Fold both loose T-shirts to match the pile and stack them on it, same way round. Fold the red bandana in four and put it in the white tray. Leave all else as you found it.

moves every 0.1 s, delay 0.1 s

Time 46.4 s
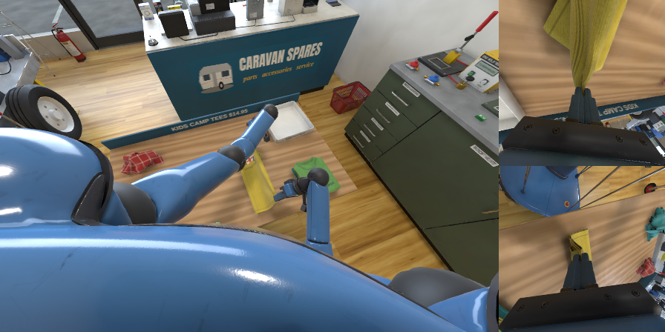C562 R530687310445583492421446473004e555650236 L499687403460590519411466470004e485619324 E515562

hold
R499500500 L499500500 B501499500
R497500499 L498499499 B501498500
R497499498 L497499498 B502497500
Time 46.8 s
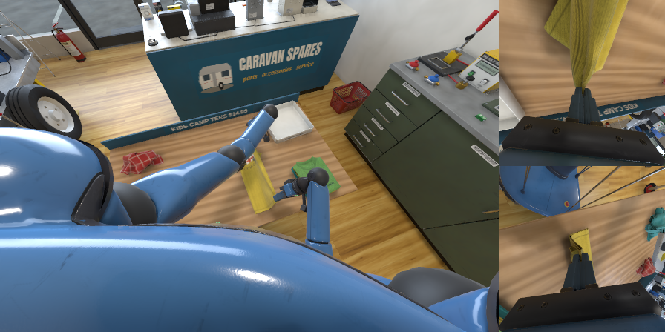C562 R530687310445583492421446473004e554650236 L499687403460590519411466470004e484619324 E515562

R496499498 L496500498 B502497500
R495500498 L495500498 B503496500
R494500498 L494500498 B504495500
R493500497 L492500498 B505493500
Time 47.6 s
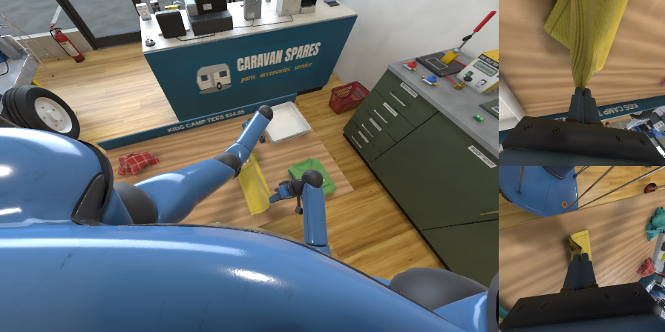C562 R524687308446584492421446473004e554650233 L493687401460590519411466470004e479624320 E515562

R489500496 L488500495 B507490500
R488500495 L488499495 B507489500
R487499495 L487500496 B508489500
R486499495 L486500496 B508488500
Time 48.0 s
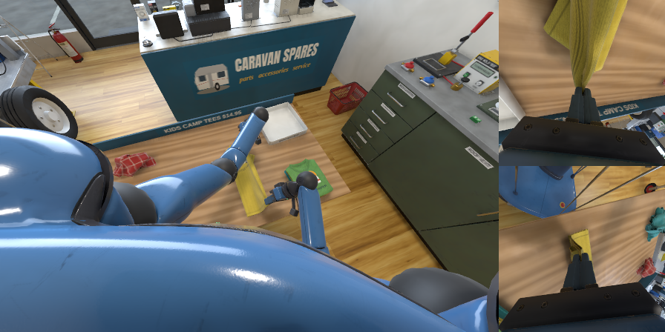C562 R519687306446584492421446473004e554650232 L488687399460590519411466470004e476628316 E515562

R486499495 L485500494 B509488500
R485500495 L485500494 B509487500
R485500494 L485500495 B509487500
R485500494 L485499495 B509486500
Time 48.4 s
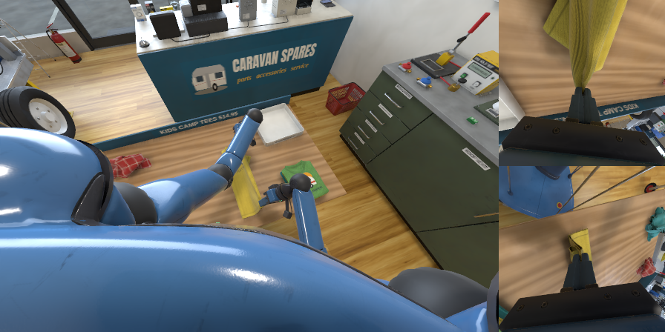C562 R512687304446584492421446473004e554650230 L481687397460590519411466470004e472632313 E515562

R485499494 L484499494 B509486500
R484499494 L484500494 B509486500
R484500494 L484500495 B510486500
R484500494 L484500495 B510486500
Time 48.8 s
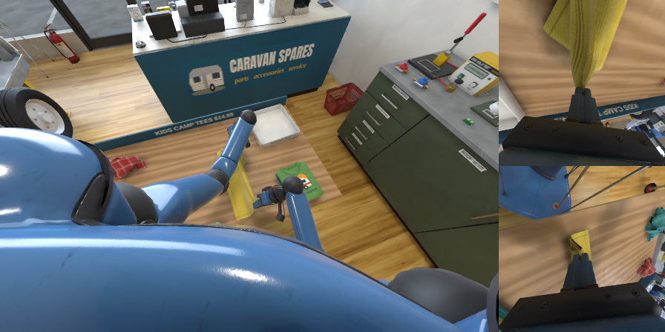C562 R505687302446584492421446473004e555650229 L474687395460590519411466470004e468636309 E515562

R485499495 L484500495 B509486500
R485499495 L484500494 B509487500
R484499494 L485499494 B510487500
R484500494 L485499494 B509487500
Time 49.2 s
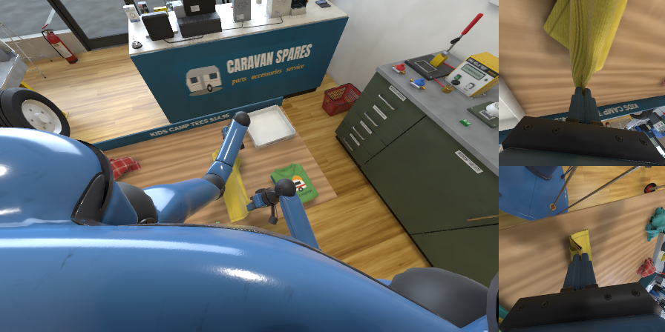C562 R498687299446584492421446473004e555650229 L467687392460590519411466470004e464638306 E515562

R485500495 L485500495 B508487500
R486499495 L486500495 B508488500
R487499495 L486500495 B509488500
R487500495 L487500495 B508488500
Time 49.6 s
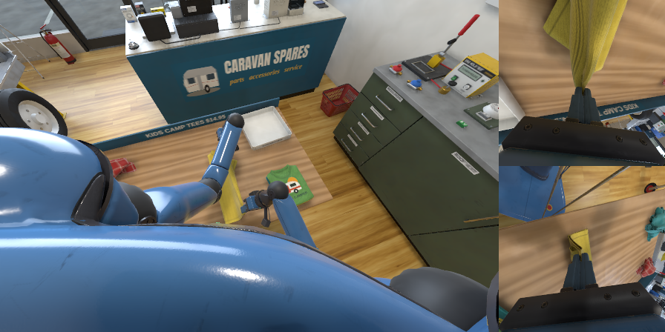C562 R492687297445583492421446473004e556650229 L461687390460590519411466470004e461641303 E515562

R488500496 L487500496 B507489500
R489500496 L488500496 B507490500
R489499495 L489499496 B507491500
R490499496 L490499497 B506491500
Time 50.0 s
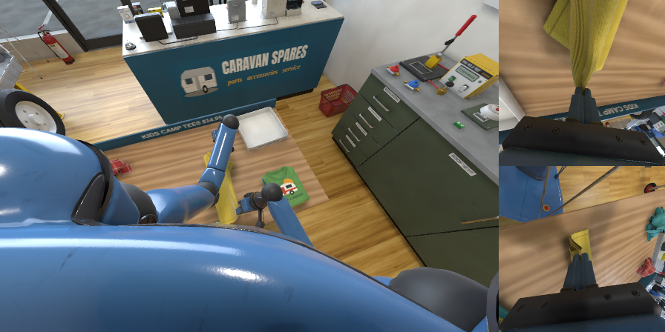C562 R486687295445583492421446473004e556650230 L455687388460590519411466470004e459642300 E515562

R491500497 L491500497 B505492500
R492500497 L492500497 B505493500
R493500497 L493499497 B504494500
R494499498 L494499498 B503495500
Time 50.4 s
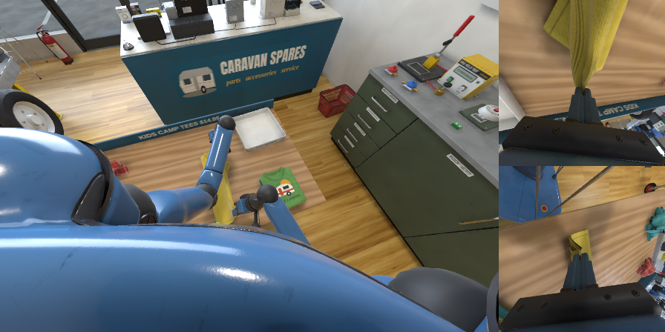C562 R482687294445583492421446473004e556650231 L452687387460590519411466470004e458643298 E515562

R495499498 L495500498 B503496500
R496499498 L495500498 B503497500
R497500499 B502497500
L498500500
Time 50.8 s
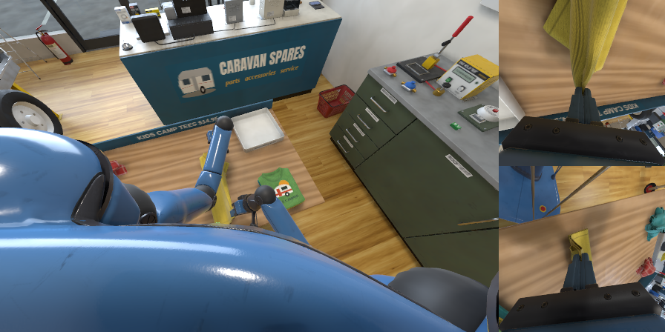C562 R481687293445583492421446473004e556650232 L450687386460590519411466470004e457644297 E515562

hold
L500499499
hold
hold
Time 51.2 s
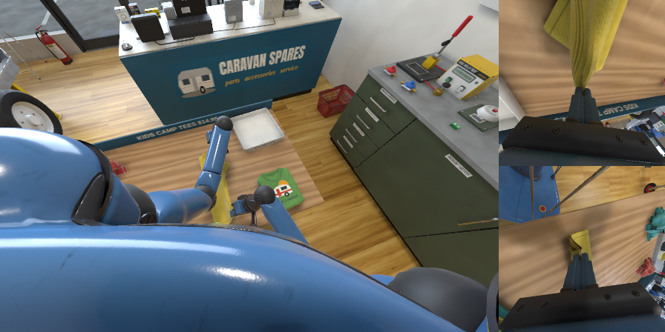C562 R480687293445583492421445473004e556650232 L449687386460589519411466470004e457644297 E515562

hold
R499503499 L498503499
R497507498500499499500 L496507498499500500500
R495512497499499498500 L494511497498499500500
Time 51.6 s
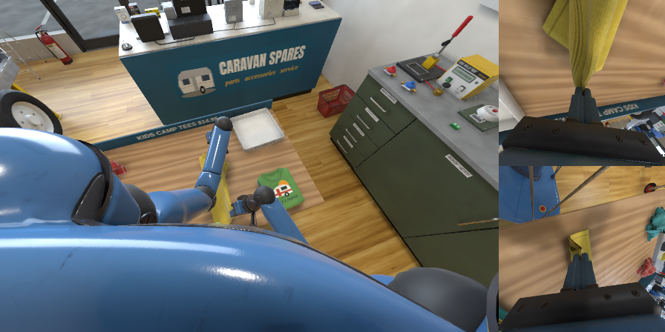C562 R480688293446584492421446473004e556650232 L449688386460590519411466470004e457644297 E515562

R494515497499499498500 L494514497
R497517498499499498500 L497517498498499500500
R501517499499499498500 L500518499498499500500
R505516501499499498500 L504516502499499501500
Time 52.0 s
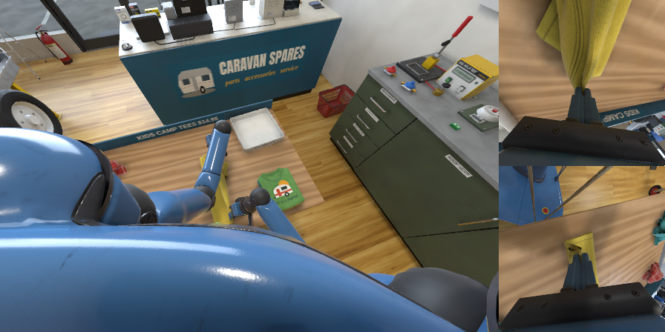C562 R479695292449585490419448472004e556650233 L447695385459590515411465470004e457644297 E515562

R508515502499499498500 L508515503499500501500
R510514503499499499500 L510513503499500501500
R511514503499499499500 L511513503499500501500
R511513504498499499500 L511513504499500502500
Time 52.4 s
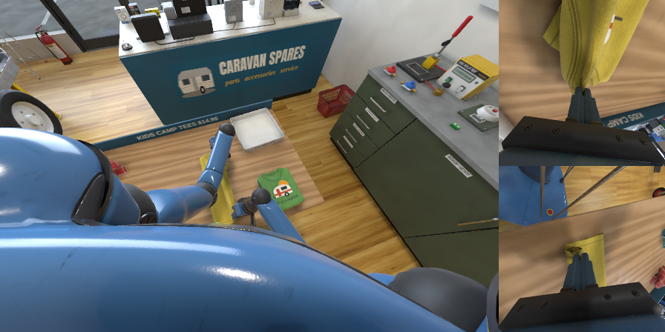C562 R482701293451586488419449472004e555650234 L450701386458590513412463470004e458642300 E515562

R511512504 L511512504499500502500
R512512504499500499500 L513511504499500502500
R513512504499499499500 L513510504499500503500
R514510505499499499500 L514509505499500503500
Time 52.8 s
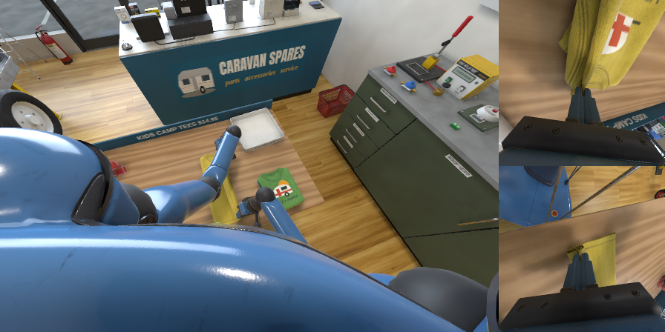C562 R487707295452586485418450472004e555650234 L456707388455588512414460470004e461640304 E515562

R514508505 L514508505499500502500
R515507505499500500500 L515506505499500503500
R515506505 L515505505499500503500
R512504504 L512503504499500502500
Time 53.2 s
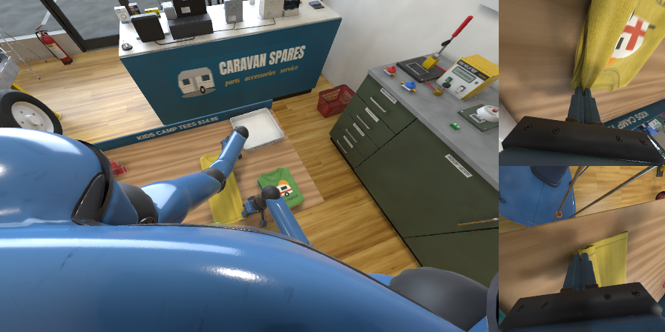C562 R494711297452586484418449472004e555650234 L462710390450586510416455471004e466635311 E515562

R508502503 L509501503500500502500
R504500501 L505500502500501501500
hold
hold
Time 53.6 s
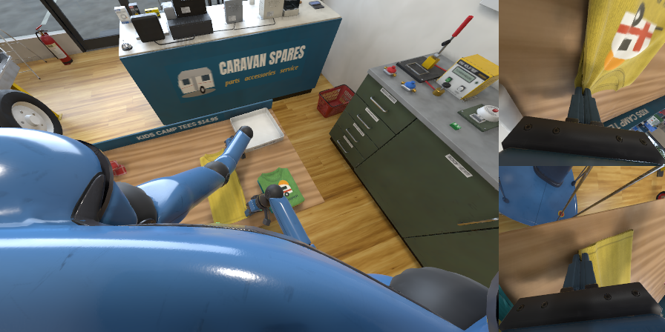C562 R497711298452586484418449472004e554650234 L465711391449585510416453472004e469632315 E515562

R500500500
R500500500500500500510 L500499500500499500510
R501500500500500500505 L500500500500499500505
hold
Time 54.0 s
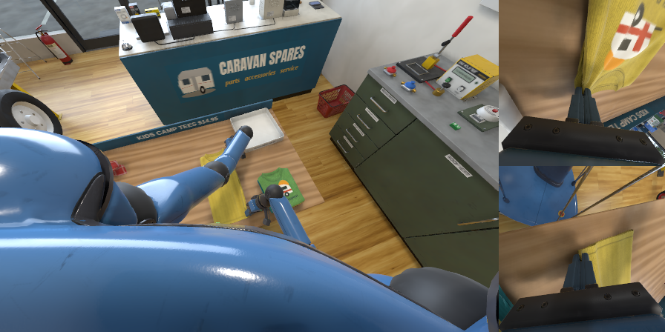C562 R497711298452586484418450472005e555650234 L465711391449585510417453471004e470631316 E515562

L500500500
hold
hold
hold
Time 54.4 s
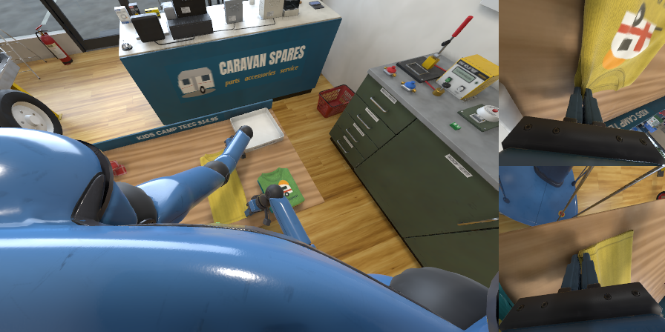C562 R497711298452586484418450472008e555650234 L465711391449585510417453471008e470631316 E515562

hold
R500500500500500500504 L500500500500500500504
hold
L501500500
R501500500
R501500500500500500506 L500500500500501500506
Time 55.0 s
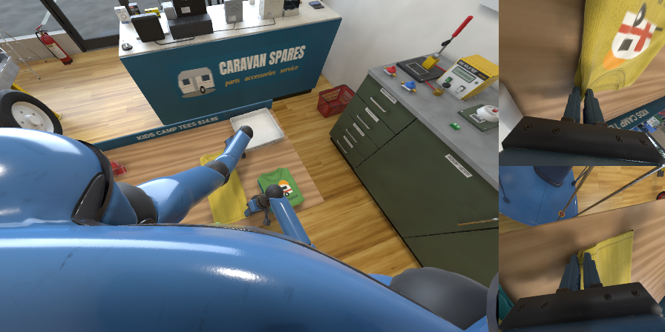C562 R497712298452586484418450472012e555650234 L466711391449585510417453471012e470631316 E515562

L500500500
R500500500 L500500500500500500500
hold
hold
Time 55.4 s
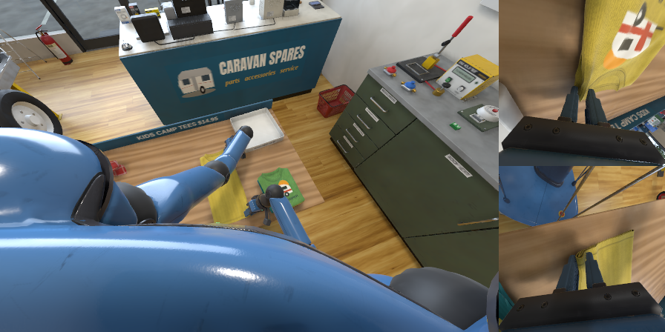C562 R497712298452586484418450472018e555650234 L466711391449585510416453472018e470631316 E515562

R501500501 L501500500
R503499501 L503499501
R505499501 L505499501
R506499502 L505498502
R507498502 L506498502
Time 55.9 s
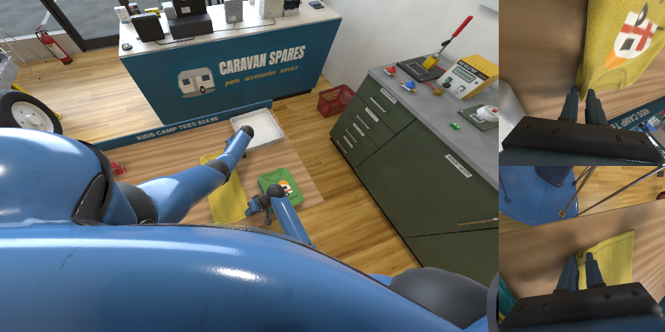C562 R498711299452586484418450472018e555650234 L467711392449585510416453472018e471630317 E515562

R507498503 L507498503
R508498503 L508498503
R509498503 L508498503
R507499502 L506498502
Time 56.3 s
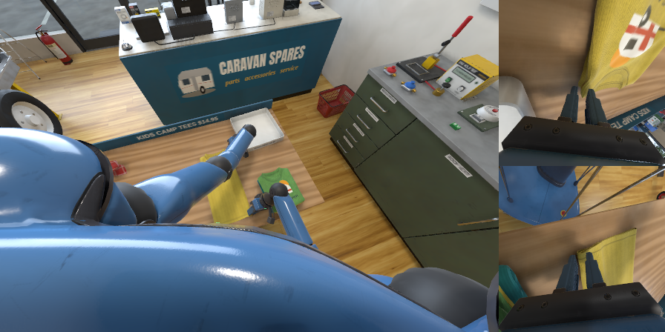C562 R502711300452586484418449472018e555650234 L470710393449585510416453472018e473628319 E515562

hold
hold
hold
L500500500
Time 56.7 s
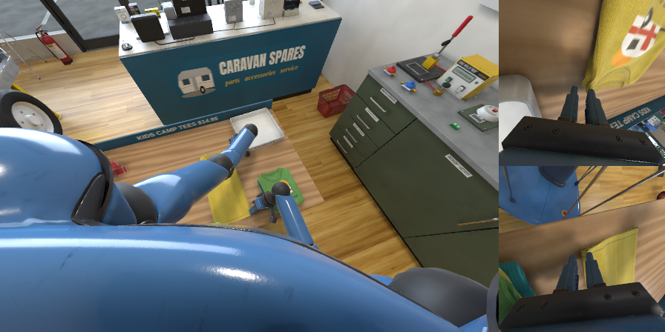C562 R503711300452586484418449472018e554650234 L471710393449585510416453472018e474627320 E515562

hold
R500496500501500498500 L502497500500500499500
R501491500502500497504 L504493500501500497504
R502485501502500496500 L505487498502500496500
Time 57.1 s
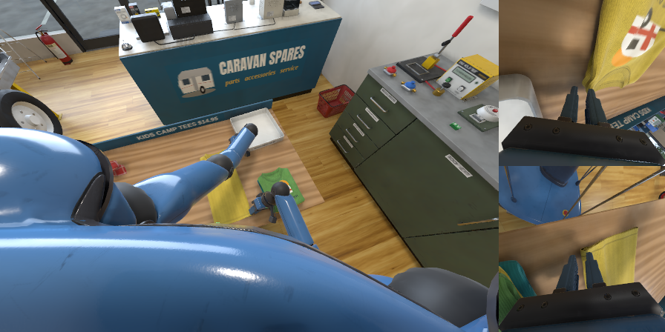C562 R503709300454587485417451472018e554650234 L472709393450586510416454471018e473627320 E515562

R503479502502499495509 L504481495502500496509
R504479504503498493500 L501480493501503493500
R504482505506496492511 L498483490500509491505
R505483507507495491500 L493484485499512490500
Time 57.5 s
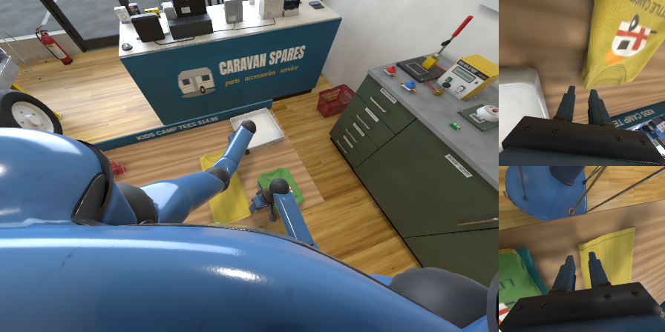C562 R505701302462592488414460468032e554650234 L473701391459590514411463474031e469634312 E515562

R506481509507495491508 L489482479499512490508
R507480511507495491500 L486480476500511490500
R507481511506495492500 L484480474500510491500
R506484510505496493500 L485483477500509493500
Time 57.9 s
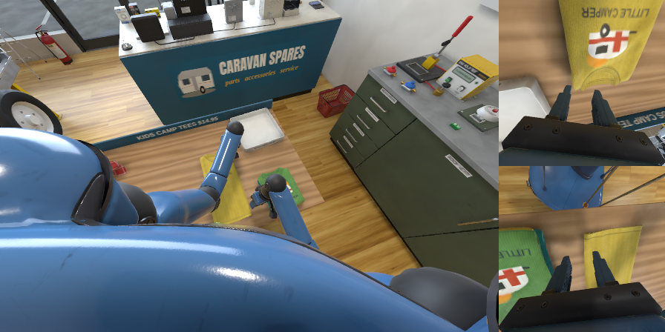C562 R508693306476597496413476458040e554650236 L468693382476595519403477491040e461644296 E515562

R505486509504497494500 L487486480500507494500
R504489507503497496500 L490490485499505496500
R503492505502498497500 L493492489499504497500
R502496503 L496495494
